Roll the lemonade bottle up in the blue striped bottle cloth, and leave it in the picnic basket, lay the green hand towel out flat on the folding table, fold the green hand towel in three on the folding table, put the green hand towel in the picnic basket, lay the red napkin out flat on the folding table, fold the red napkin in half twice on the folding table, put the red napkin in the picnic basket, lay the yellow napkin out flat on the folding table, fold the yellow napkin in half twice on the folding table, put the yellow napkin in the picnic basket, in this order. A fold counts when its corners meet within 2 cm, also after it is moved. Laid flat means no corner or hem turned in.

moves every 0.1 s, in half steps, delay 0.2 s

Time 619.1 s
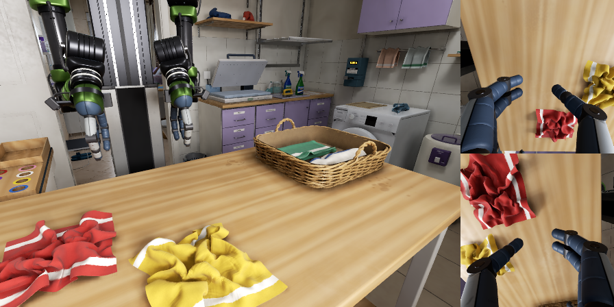C521 R423556386501600500468501595045t500469645i512531646m488531646e366535464 L469556412500600500545501411046t500532646i512469647m488469647e457534507

R431516453500514498500 L416514445496506503500
R432516455500514498500 L418516447
R434518454500514498500 L419518449496506503500
R434520454500514498500 L419518449499506504500
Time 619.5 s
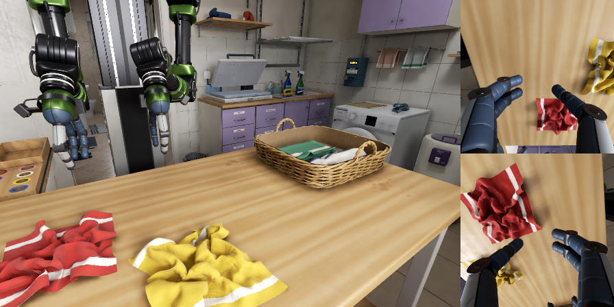C521 R412558378502600501475500597045t500469645i512531646m488531646e364535463 L455558403499600500542500409046t500532646i512469647m488469647e454532500

R434522456500516498500 L420522448499506504500
R434526456499516496500 L420524448499506504500
R436530458499516496500 L420530448
R436534458500516498500 L421534450496506503500
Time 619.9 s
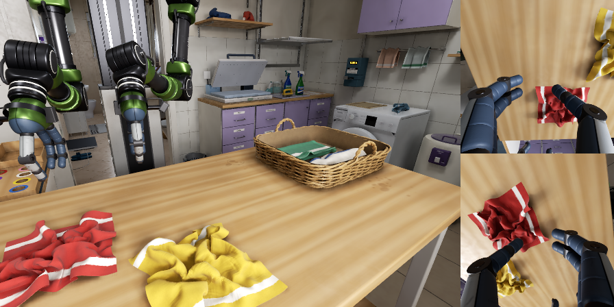C521 R401562371504600501483500598045t500469645i512531646m488531646e364535462 L443561394497600499539500408046t500532646i512469647m488469647e451530493

R437538460500516498500 L423538450496506503500
R439542460500516498500 L423542452497506505500
R439544461500516498500 L425544452499506504500
R441544463500516498500 L428544455499506504500
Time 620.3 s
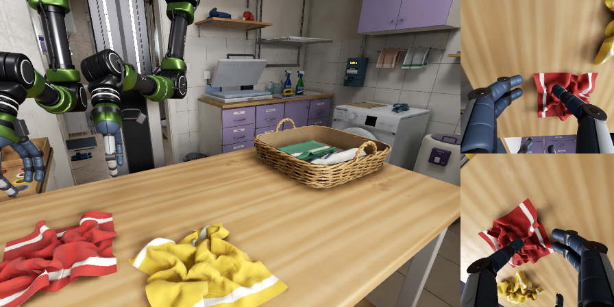C521 R391567364506600501491500600045t500469645i512531646m488531646e363535461 L430567386496600498537500407046t500532646i512469647m488469647e446526486

R457532475 L448532468
R475518486
hold
hold
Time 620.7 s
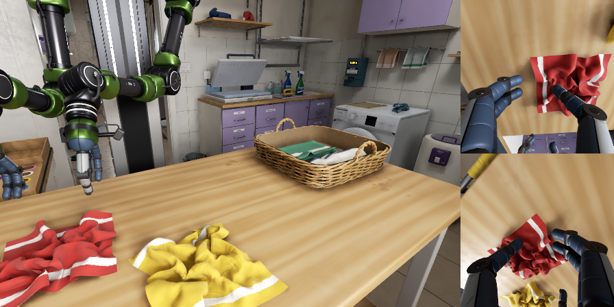C521 R382574357507600501500499600045t500469645i512531646m488531646e362535458 L418574378494600498534500406046t500532646i512469647m488469647e442522478

hold
hold
hold
hold
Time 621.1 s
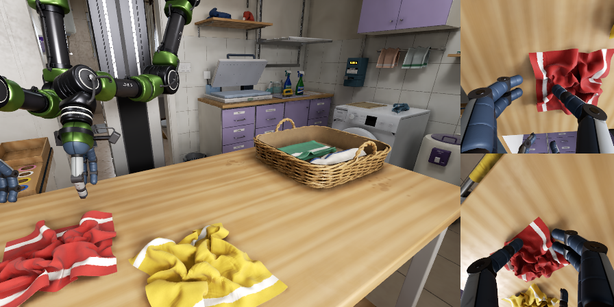C521 R381575357507600500501500600045t500469645i512531646m488531646e362535458 L417575377493600498533500406046t500532646i512469647m488469647e441521478

hold
R503496504 L502498502
hold
hold
